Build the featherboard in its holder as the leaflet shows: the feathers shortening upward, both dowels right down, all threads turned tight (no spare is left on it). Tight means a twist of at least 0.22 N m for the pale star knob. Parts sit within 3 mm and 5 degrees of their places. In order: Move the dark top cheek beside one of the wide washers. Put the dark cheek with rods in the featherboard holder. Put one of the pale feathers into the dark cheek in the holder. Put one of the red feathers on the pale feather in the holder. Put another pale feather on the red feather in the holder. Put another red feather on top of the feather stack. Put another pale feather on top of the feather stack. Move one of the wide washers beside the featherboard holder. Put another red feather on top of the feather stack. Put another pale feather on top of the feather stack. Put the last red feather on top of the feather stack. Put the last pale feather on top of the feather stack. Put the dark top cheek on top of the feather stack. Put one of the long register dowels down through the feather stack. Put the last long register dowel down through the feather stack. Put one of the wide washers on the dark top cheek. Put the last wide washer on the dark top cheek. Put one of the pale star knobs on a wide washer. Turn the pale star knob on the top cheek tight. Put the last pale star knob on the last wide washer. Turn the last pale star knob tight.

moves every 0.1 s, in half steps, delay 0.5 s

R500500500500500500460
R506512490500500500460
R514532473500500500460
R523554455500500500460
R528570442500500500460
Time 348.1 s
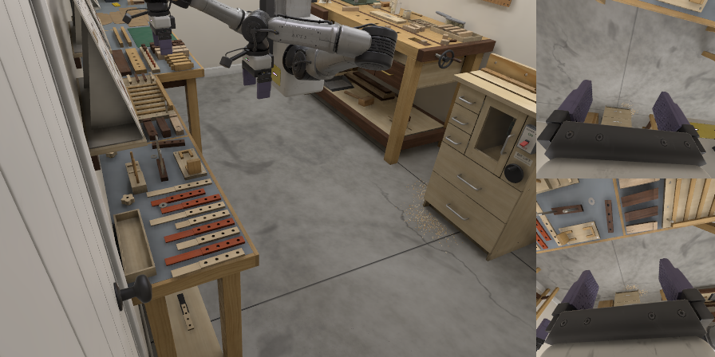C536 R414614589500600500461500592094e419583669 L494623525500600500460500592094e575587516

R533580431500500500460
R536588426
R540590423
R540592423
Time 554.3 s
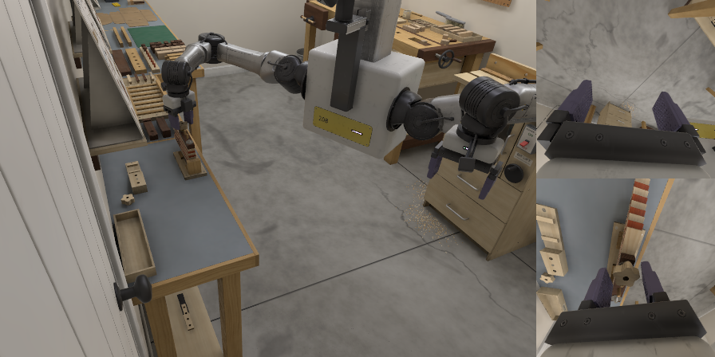C536 R431665549500600500559500581046e451625628 L598623411500600500425500566094e675587436

R503500499500378500500
R503500499500404500500
R503500499500450500500
hold
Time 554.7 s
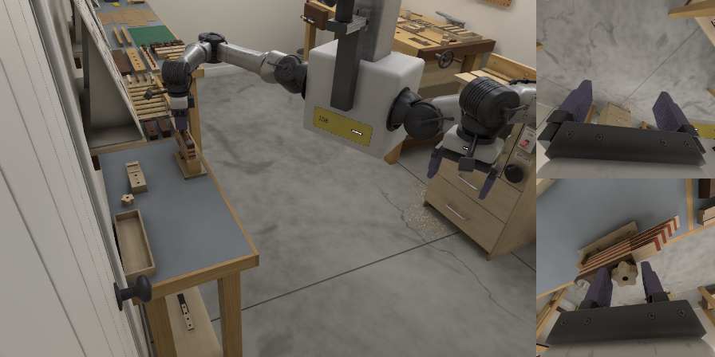C536 R431665549500600500487500599046e451625629 L598623411500600500425500566094e675587436

R500500500500498500500
hold
hold
R500500500500500500460
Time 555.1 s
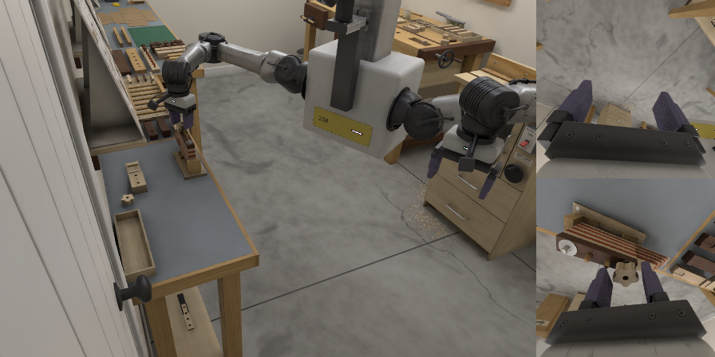C536 R432665549500600499414500551046e451624629 L598623411500600500425500566094e675587436

R500500500500500500460
R500500500500500500460
hold
R500500500500500500460
R500500500502500501464
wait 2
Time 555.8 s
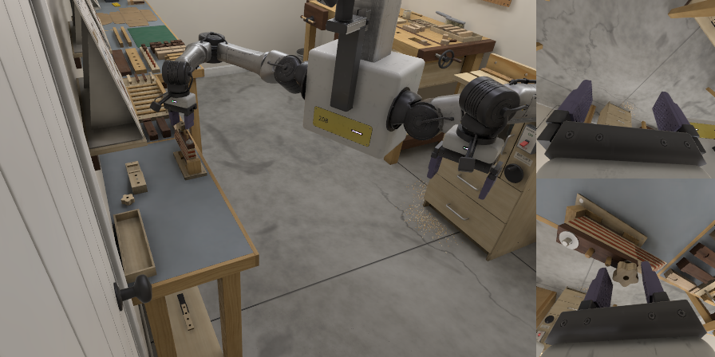C536 R432665549500600499410500544046e451624629 L598623411500600500425500566094e675587436

R500500500500526500500
R498500499500572500500
R498502499500608500500
R498502499500622500500
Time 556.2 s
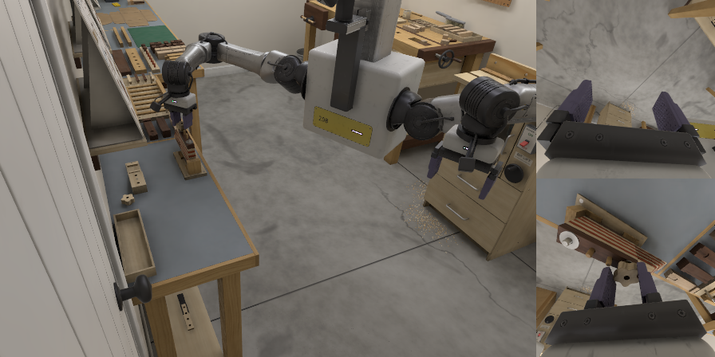C536 R432665549500600500410500544035e451625628 L598623411500600500425500566094e675587436

R497502501498624499500
R497502501498624499500
R497502501500624500500
R498502499500622500500
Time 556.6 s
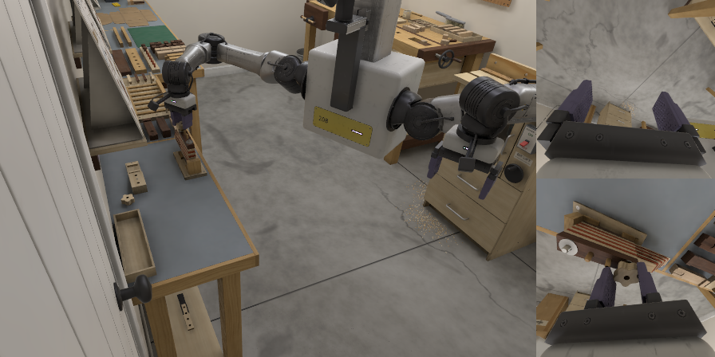C536 R432665549500600500417500555035e451625628 L598623411500600500425500566094e675587436

R497502501499622502500
R497502501499624502500
R497502501499624502500
R497502501499624502500
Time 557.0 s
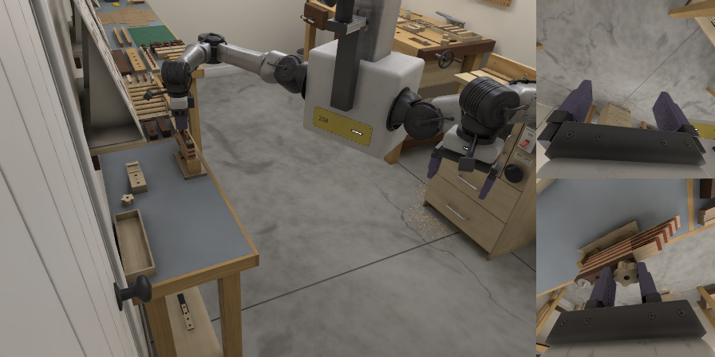C536 R431665549500600500497500600035e451625628 L598623411500600500425500566094e675587436

R497502501499624502500
R497502501499624502500
R499502502499622502500
R499502504499622502500
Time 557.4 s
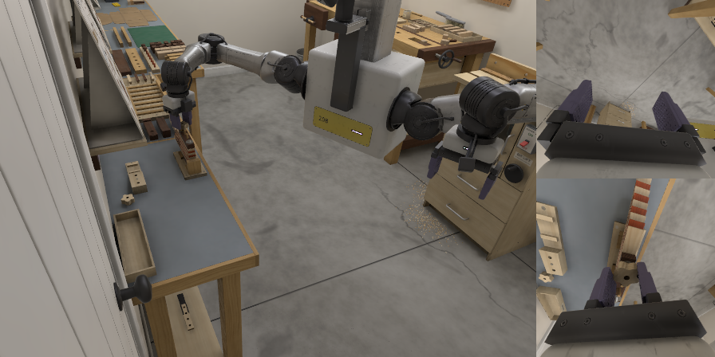C536 R431665549500600500575500567035e451625628 L598623411500600500425500566094e675587436

R499502502499624502500
R499502502501624503500
R499502502502624501500
R499502502502624501500
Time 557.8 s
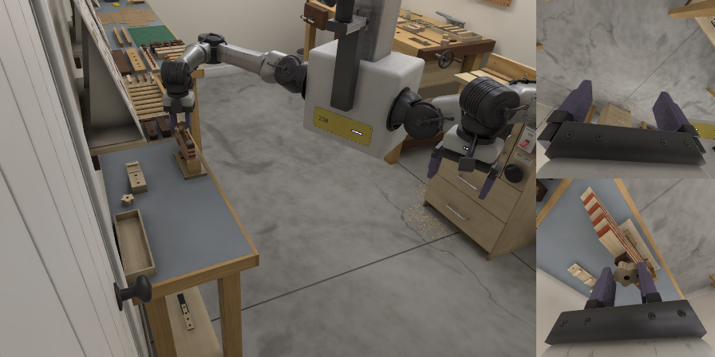C536 R431665549501600500600499497035e451625628 L598623411500600500425500566094e675587436

R501502503502624501500
R502502501501622503500
R502502501502622501500
R500502500500622500500
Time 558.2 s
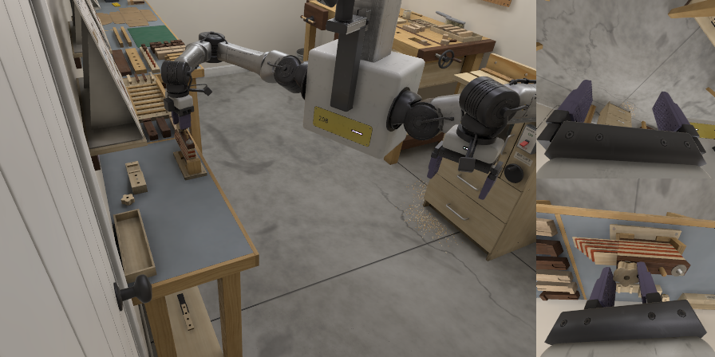C536 R431665549501600500553500415035e451624629 L598623411500600500425500566094e675587436

R500502500500624500500
R500502500500624500500
R500502500500598500500
R500500500500550500500
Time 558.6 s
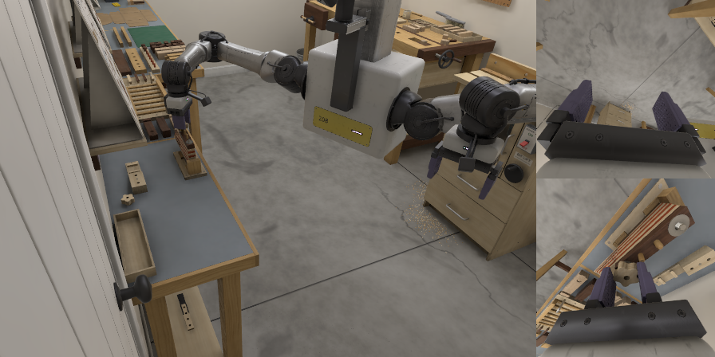C536 R432665550500600500469500405035e451623629 L598623411500600500425500566094e675587436

R500500500500514500500
hold
hold
R500500500500500500511
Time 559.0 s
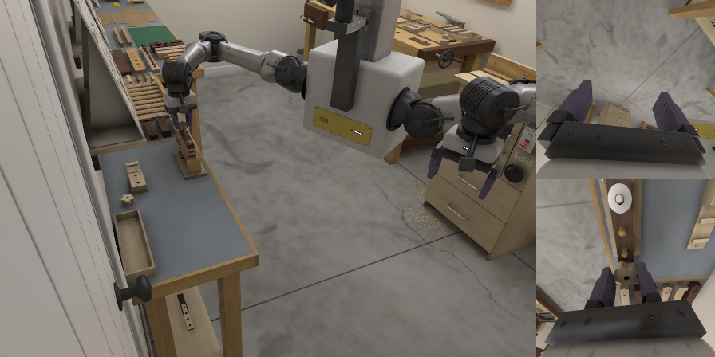C536 R432665549500600500408500462035e451623629 L598623411500600500425500566094e675587436

hold
hold
hold
hold
hold
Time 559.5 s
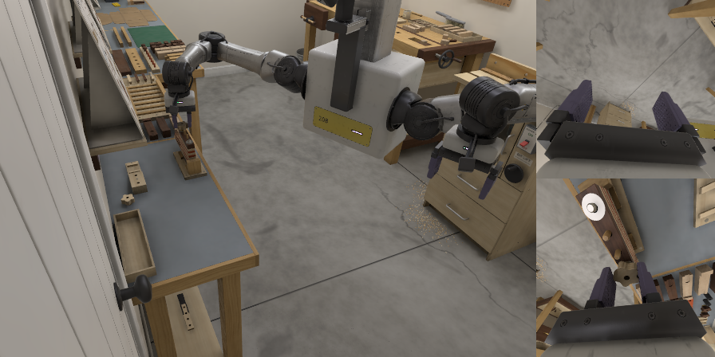C536 R432665549500600500401500483035e451624629 L598623411500600500425500566094e675587436

R498500499500474500500
R496500500500428500500
R496500499500392500500
R498500499500378500500
R500500500500376500500
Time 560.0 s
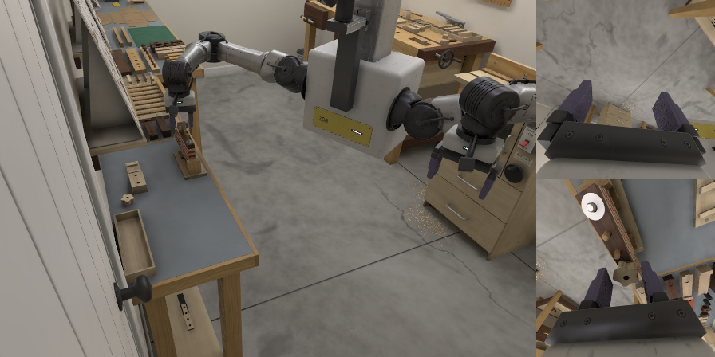C536 R432665549500600500401500483046e451624629 L598623411500600500425500566094e675587436

R502500501500374500500
R500500500500374500500
R500500500500376500500
R500500500500376500500
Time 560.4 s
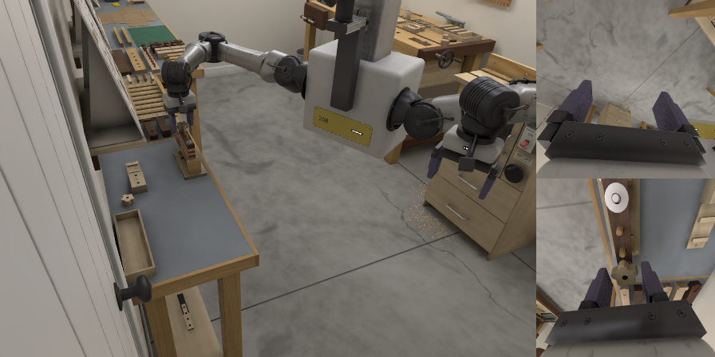C536 R431665549500600500412500453046e451624629 L598623411500600500425500566094e675587436

R500500500500376500500
R500500500499376502500
R500500500499376502500
R500500500500376500500
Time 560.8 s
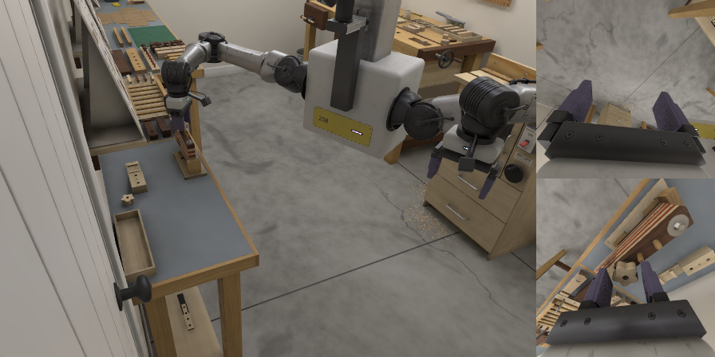C536 R431665549500600500491500400046e451624628 L598623411500600500425500566094e675587436

R500500500500376500500
R500500500500376500500
R500500500500376500500
R500500500500374500500
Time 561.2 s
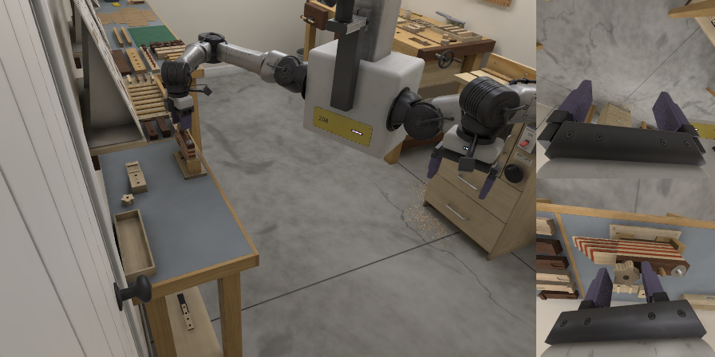C536 R431665549500600500571500429046e451624628 L598623411500600500425500566094e675587436

R500500500500376500500
R499500502500376500500
R501500503500376500500
R501500503500402500500
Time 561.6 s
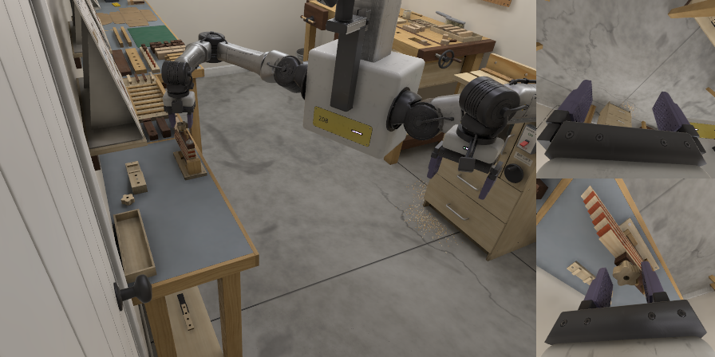C536 R431665549500600500600500509046e451624629 L598623411500600500425500566094e675587436

R499500502500448500500
hold
R500500500
hold
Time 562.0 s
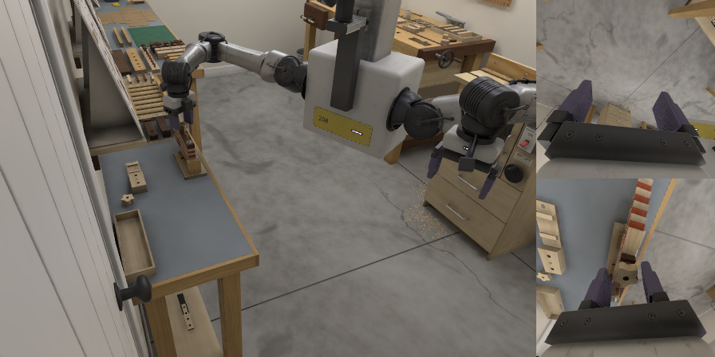C536 R431666549500600500556500583046e451624629 L598623411500600500425500566094e675587436

R500500500500500500460
R500500500500500500460
R500500500500500500460
R500500500500500500460
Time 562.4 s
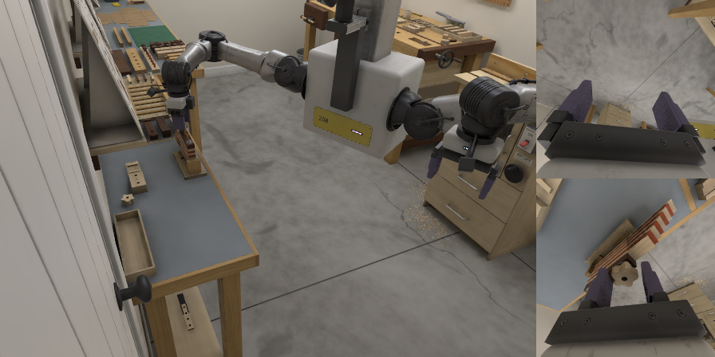C536 R431665550500600500514500599046e451623629 L598623411500600500425500566094e675587436

R500500500500500500464
hold
R500500500500526500500
R500500500500574500500
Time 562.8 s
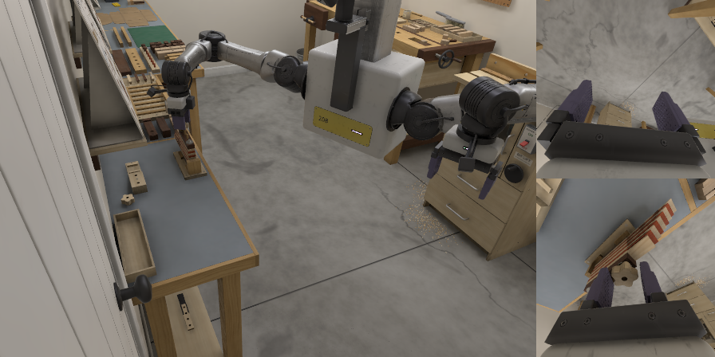C536 R431665550500600500515500599039e451623629 L598623411500600500425500566094e675587436

R502500501500610500500
R503502499500622500500
R501502498500624500500
R501502498500624500500
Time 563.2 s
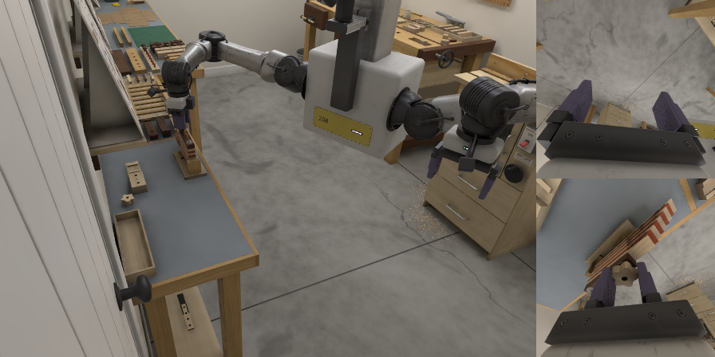C536 R431665550500600500516500599035e451623629 L598623411500600500425500566094e675587436

R501502498500626500500
R499502497500626500500
R499502497500624500500
R499502497500624500500
